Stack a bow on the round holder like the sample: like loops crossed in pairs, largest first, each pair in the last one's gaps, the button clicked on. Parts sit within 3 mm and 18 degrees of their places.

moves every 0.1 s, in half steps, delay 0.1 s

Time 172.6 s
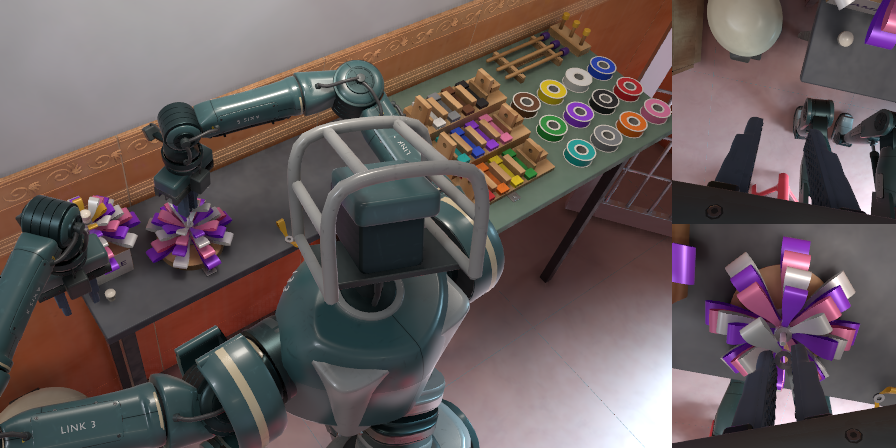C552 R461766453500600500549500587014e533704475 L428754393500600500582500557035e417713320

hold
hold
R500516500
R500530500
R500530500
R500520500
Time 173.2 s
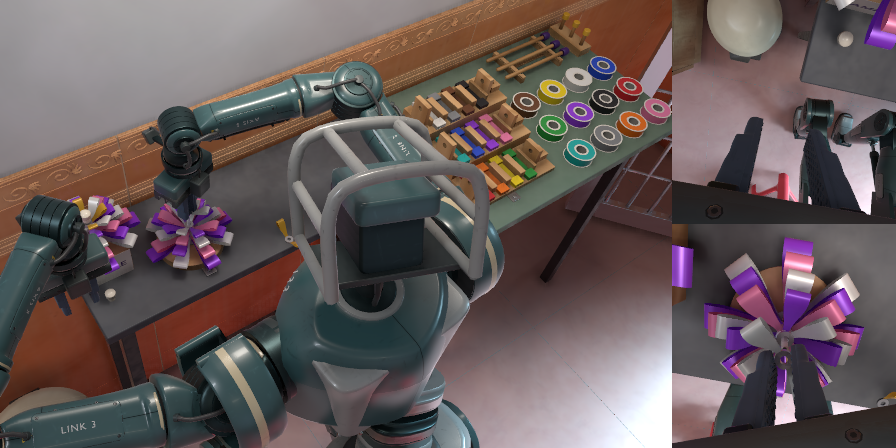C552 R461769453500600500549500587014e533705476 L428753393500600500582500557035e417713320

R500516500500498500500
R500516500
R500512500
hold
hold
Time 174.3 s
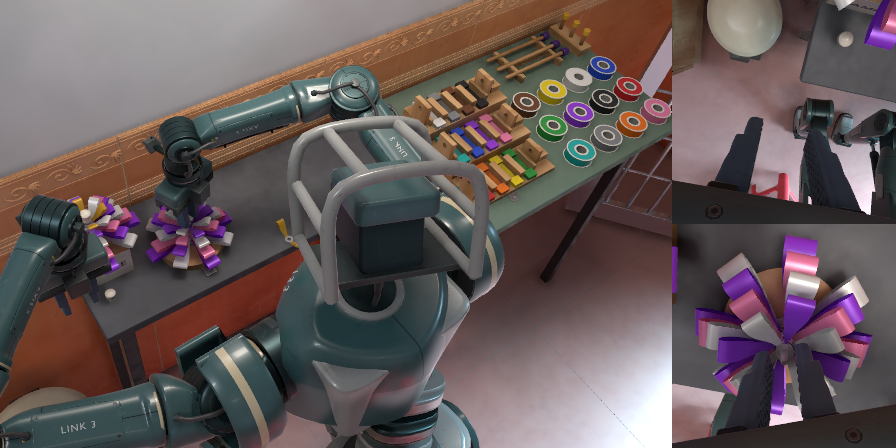C552 R461774453500600500548500588019e532708476 L428753393500600500582500557035e417713320

R500468500
R517452507500504500500
R543446518500512500503
R573460532500518500500
R595488539498522499500e593478541
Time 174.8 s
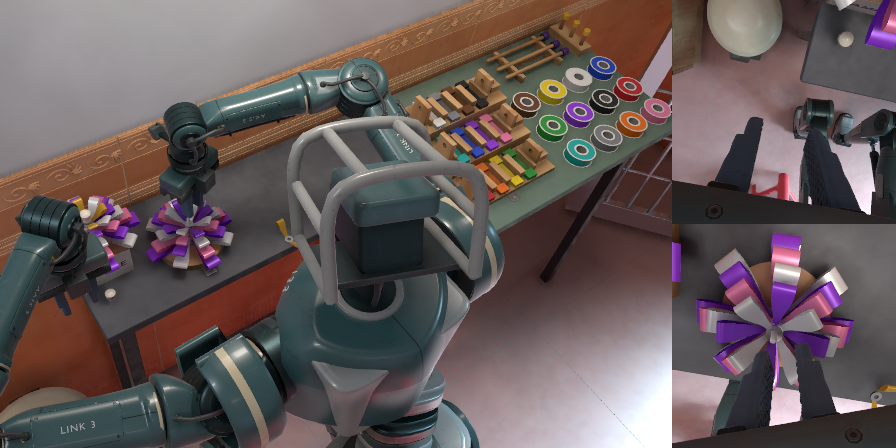C552 R466765455500600500552500586022e537703478 L428754393501600500582499557035e417713320

R608508544498526499500
R612514546500528500500
R612514546500528500500
R612514546498526499500e614506522
R613514548500526497500
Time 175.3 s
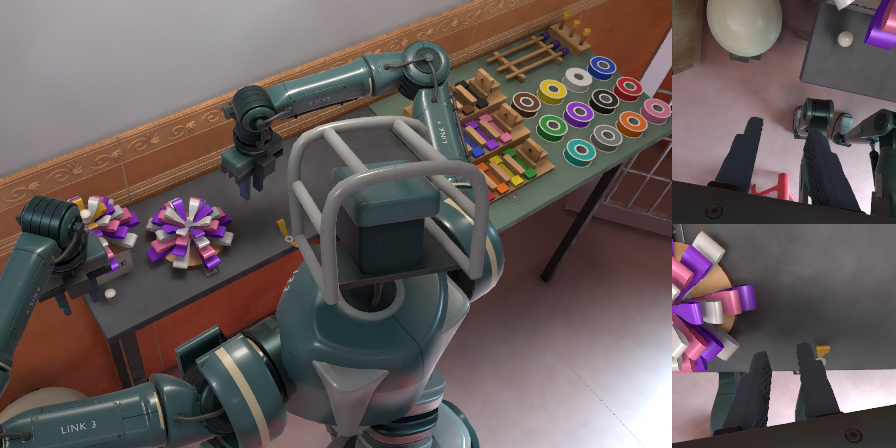C552 R493765467499600500570501571022e565701488 L428754393501600500582499557035e417713320

R613514548500528497500
R612516546498526499500
R612514546500526500500
R612514546501526498500e618534475
R610514545501526498500e613536464
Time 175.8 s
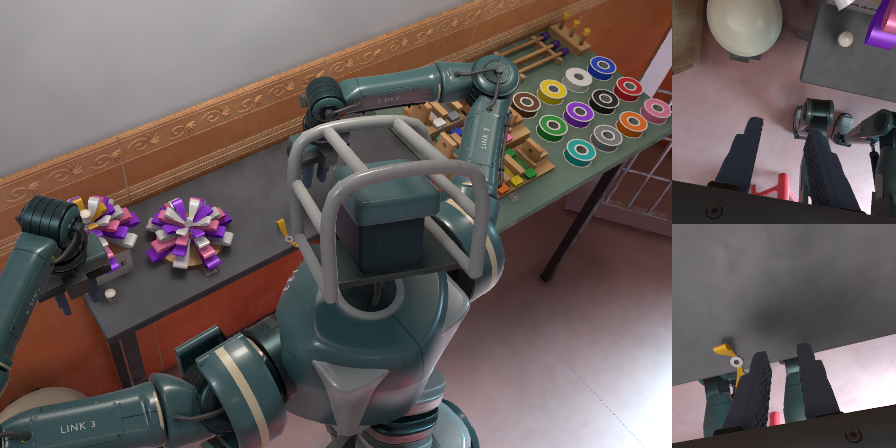C552 R524769480499600500586501552022e598708489 L428754393501600500582499557035e417713320

R609514547500526497500
R609514547498526499500
R598528542500524500500
R579550533501520498500
R552558524501512498500
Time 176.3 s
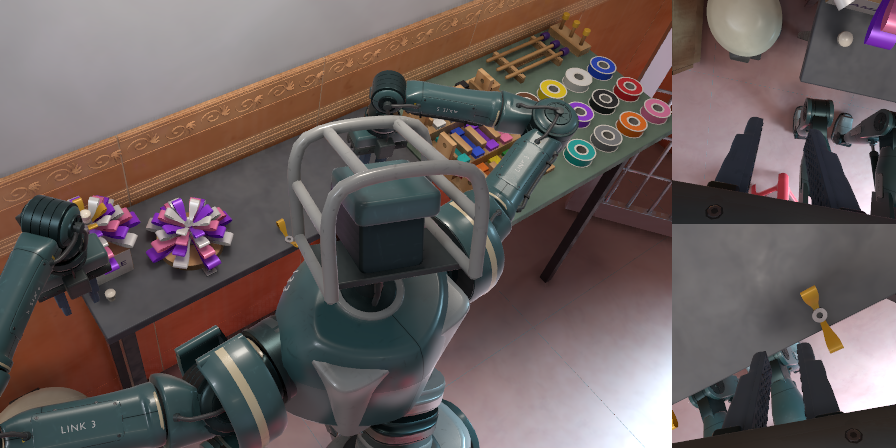C552 R552774492499600500595501530022e626721478 L428753393501600500582499557035e417713320

R524552512501506498500
R508534503
R500514500
hold
hold
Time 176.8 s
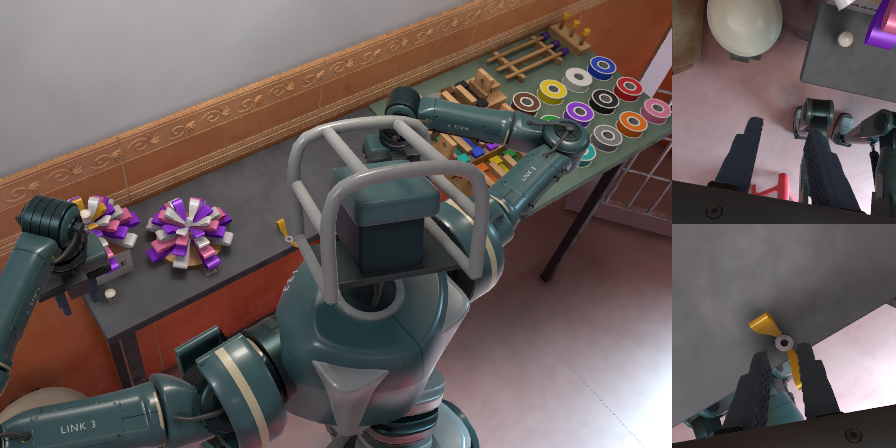C552 R559785495500600500597500524022e631726474 L428753393501600500582500557035e417713320

R499524502500502500500
R500544503500506500500
R502542501
R500524500500502500497
R500510500500500500496
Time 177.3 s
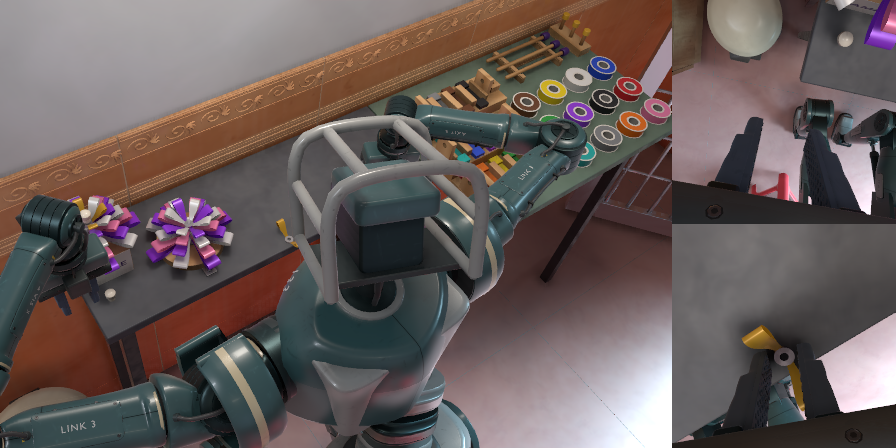C552 R559791495500600500598500522022e631727474 L428753393500600500582500557035e417713320

hold
R500502500500500500497
hold
R500502500500500500497
hold
hold
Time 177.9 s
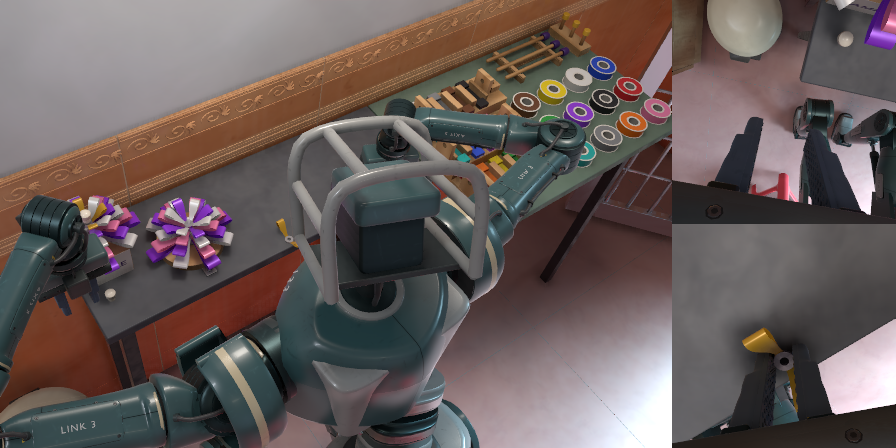C552 R559792495500600500598500521015e631727475 L428753393500600500582500557035e417713320

R500498500499500502496
R500484500499500502509
R500464500500500500509
R498434499
R493410495500502500500
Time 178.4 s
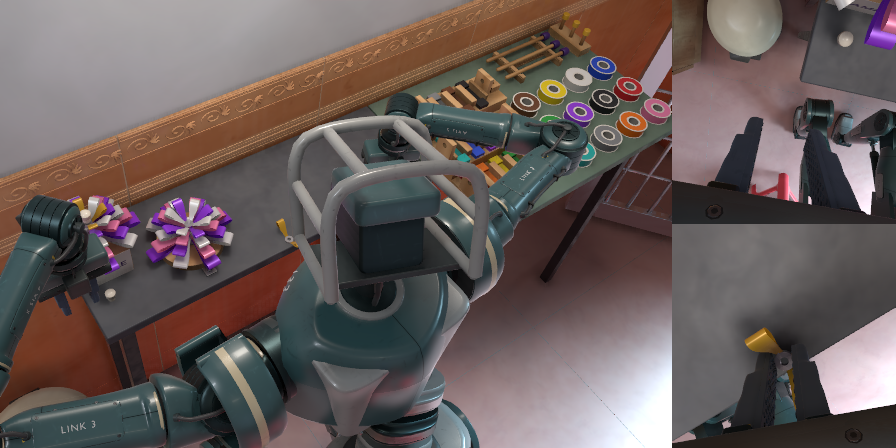C552 R559787495500600500598500521014e631727474 L428754393501600500582500557035e417713320

R472400488500512500500e477462516
R447404478498522499500e457442531
R416434466500536497500e429436546
R396472457498548499500e410436549
R384494450500552500500e393440547
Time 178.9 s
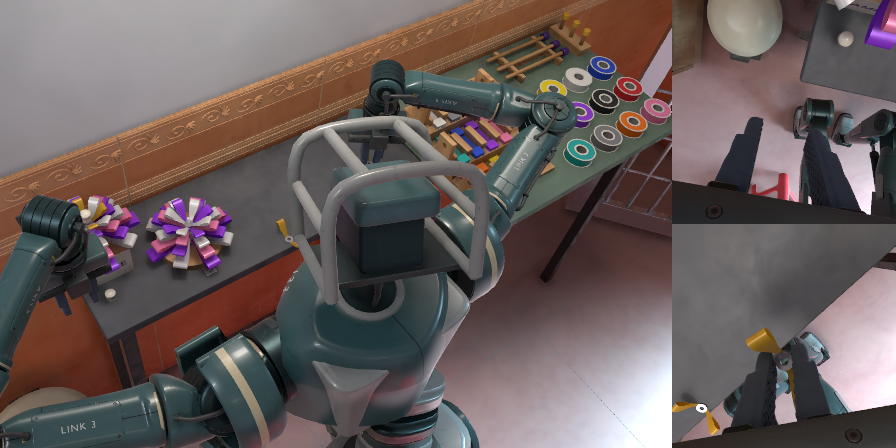C552 R546765489501600500600499501014e622716480 L428753393500600500582500557035e417713320

R382500452500552500500e383442538
R382504452500554500500e380448528
R381504451500554503500e374454516
R381504451500552503500e373462506
R380502452500552503500
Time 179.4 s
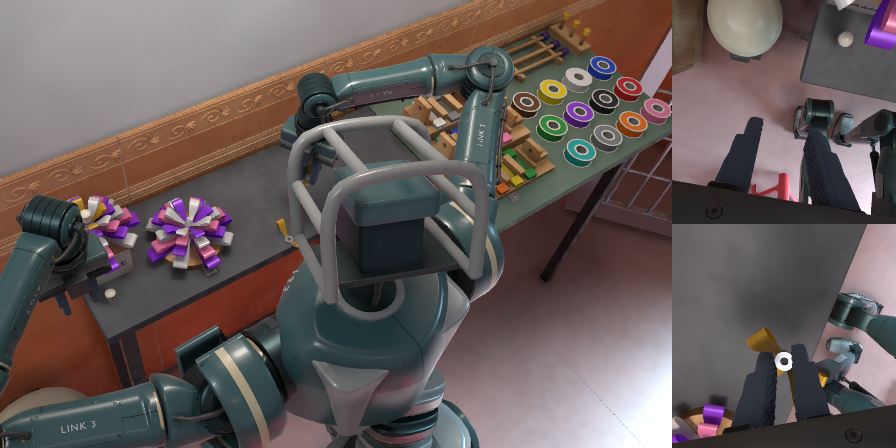C552 R514765476501600500589500454014e591701488 L428754393500600500582500557035e417713320

R380502452500554500500
R378502451502554501509
R381504451500552503500e378486466
R381502451500552503500e383490455
R387502455500550503500
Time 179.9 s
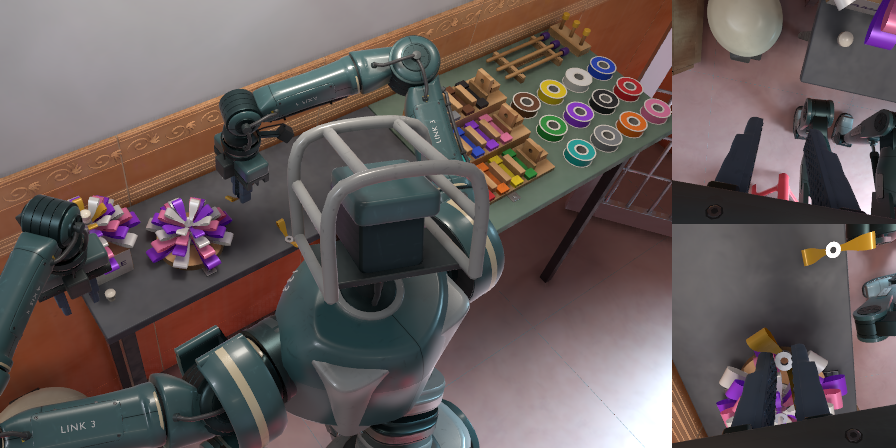C552 R483766462501600500557500418014e556695483 L428753393500600500582500557035e417713320

R398502460500544503500
R423502470500534503500
R448502480500522503500
R471502492499512502500
hold
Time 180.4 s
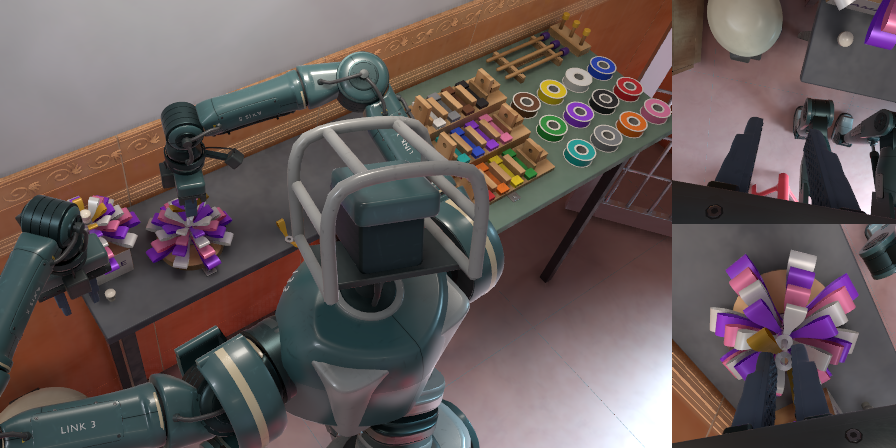C552 R462766453500600500528500404014e534696472 L428753393500600500582500557035e417713320

hold
hold
R502516501
R500530503
R500530503
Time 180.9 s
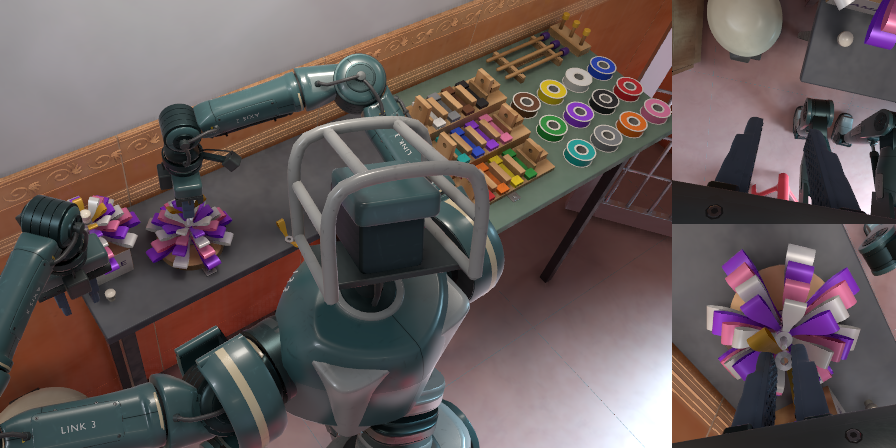C552 R462768453500600500527500404014e533697472 L428753393500600500582500557035e417713320

R500520500
R500514500
R500512500
R500512500
R500512500
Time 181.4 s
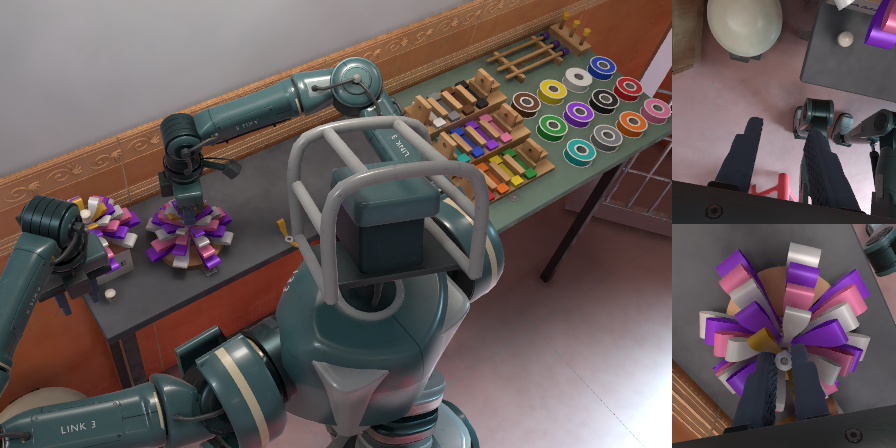C552 R462773453500600500527500404014e532700473 L428754393501600500582500557035e417713320

hold
R500502500
hold
hold
R500500500500500500510
R500500500500500500506
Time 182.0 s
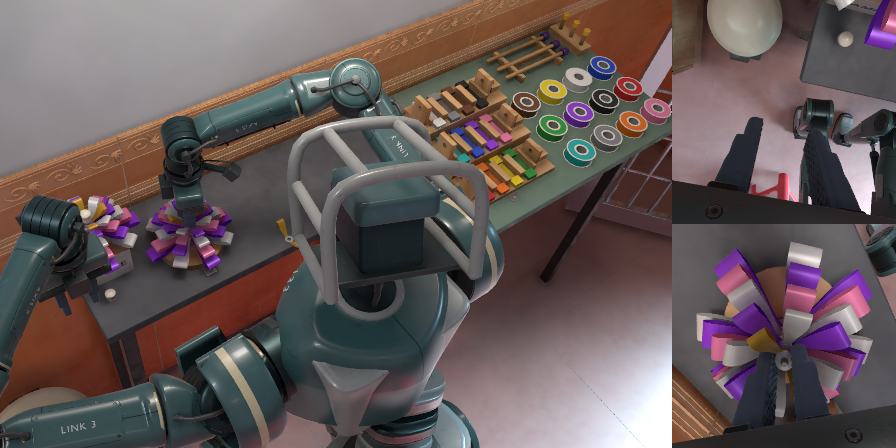C552 R462774453500600500527500404014e532700473 L428754393501600500582500557035e417713320

hold
hold
R500490500
R500472500
R513454502500496500540
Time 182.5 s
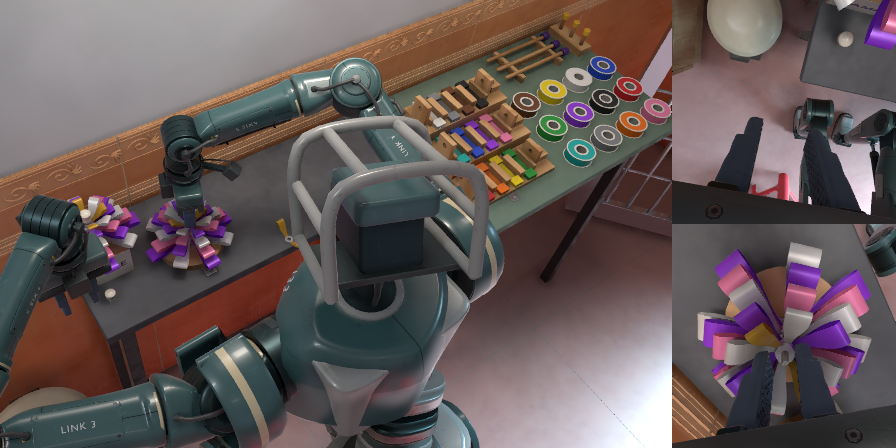C552 R462773453500600500528500404020e532700473 L428754393501600500582500557035e417713320

R539444503500492500540e540460509
R569460507500486500540
R595492511500478500540
R608518513500474500540
R613524513501474498534
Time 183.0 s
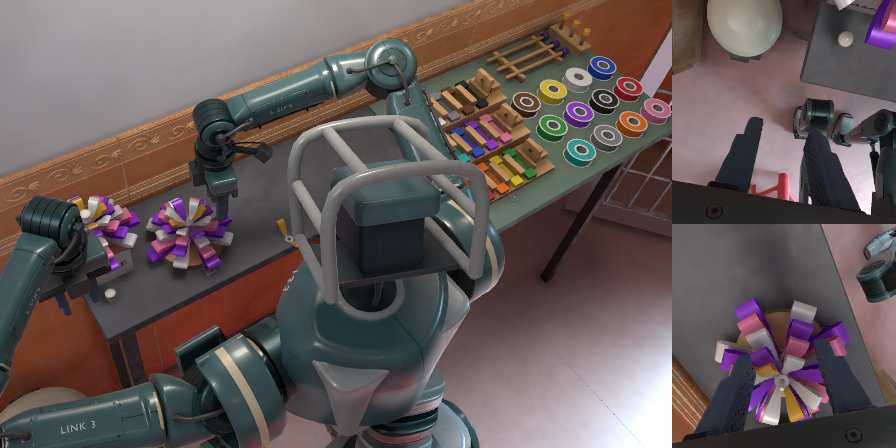C552 R478765455499600500540500408053e545693477 L428754393501600500582500557035e417713320

R613524513500476497500
R613528513500476497500e598510527
R598540513498478499500e586516521
R573556507498482499500
R544560504500490497500
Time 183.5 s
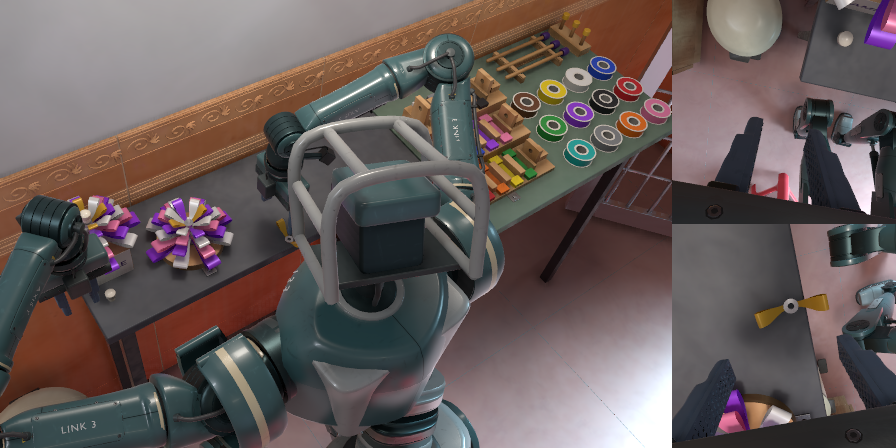C552 R506773459499600500559500419083e571695486 L428753393501600500582499557035e417713320

R520552502501496498500
R506532502
R502514501
hold
hold
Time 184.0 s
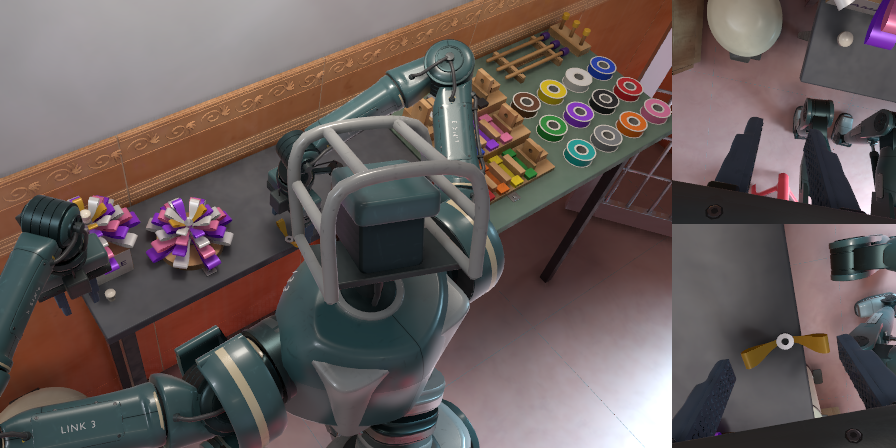C552 R510783459500600500562500421083e574700489 L428753393500600500582500557035e417713320

hold
R498514499
R498530499
R498530499
R500520500
R500510500
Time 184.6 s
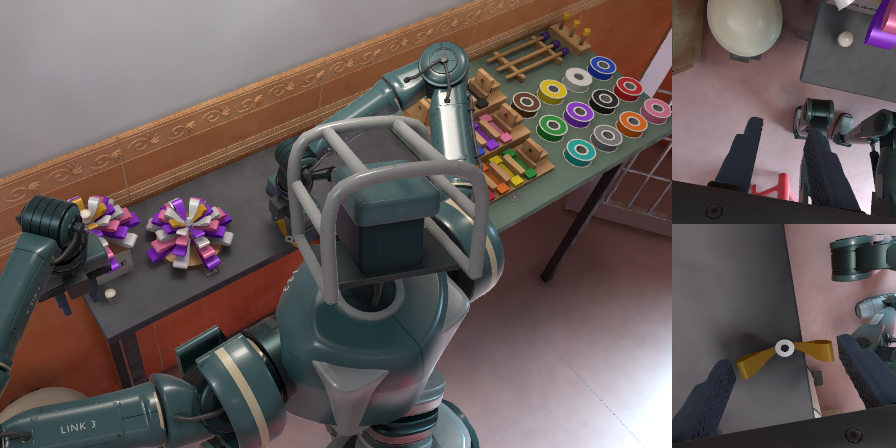C552 R510787459500600500562500421083e572702490 L428754393500600500582500557035e417713320

R500504500
hold
R500500500500500500483
hold
hold
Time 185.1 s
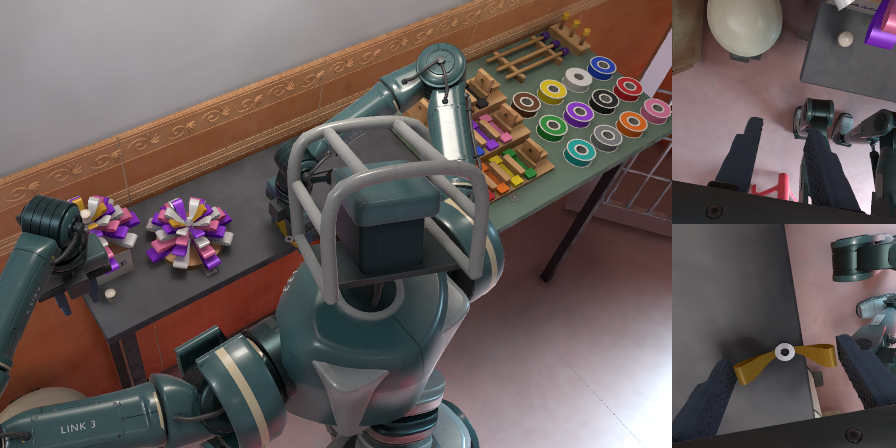C552 R510789459500600500562500421077e571703490 L428753393500600500582500557035e417713320

hold
hold
hold
hold
hold
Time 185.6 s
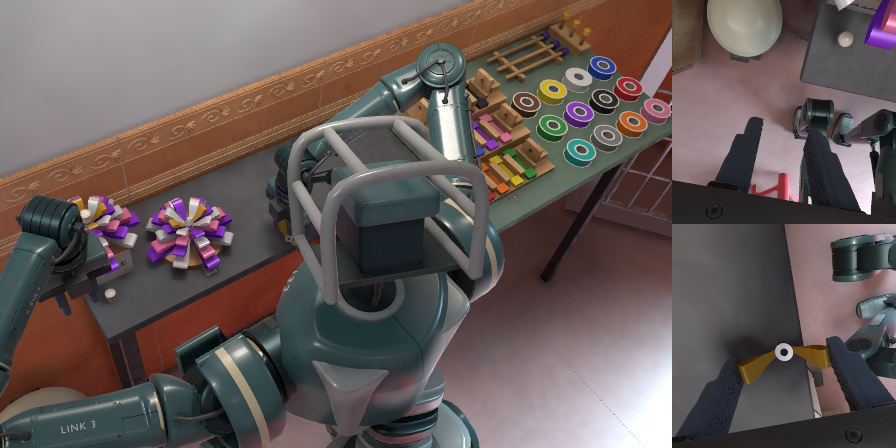C552 R510789459500600500562500421066e571703490 L428753393500600500582500557035e417713320

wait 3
R500498500
R500484500
R500464500
R501436498e521468488
R497412498e521458483
R475400497e502456480
